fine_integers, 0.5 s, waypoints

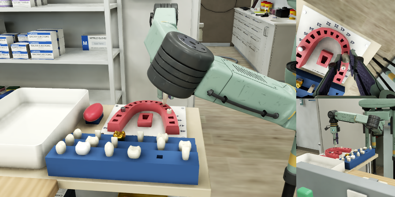R 502 -308 79, 0 0 -100, -98 -21 0, 21. Base. Camera 684 502 402, -14 -91 -38, -99 16 -1
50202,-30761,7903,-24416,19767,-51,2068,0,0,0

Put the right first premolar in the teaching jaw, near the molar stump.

49999,-30849,5282,-24438,19732,-51,1355,-11,6,0
